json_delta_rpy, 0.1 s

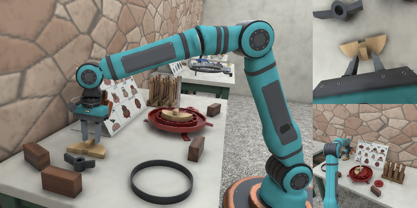R 821 276 45, 0 5 -100, 100 -7 0, 38. Base. Camera 465 961 418, 18 -94 -30, -98 -20 5

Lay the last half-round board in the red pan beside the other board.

{"arm": {"grip": 0.00}}
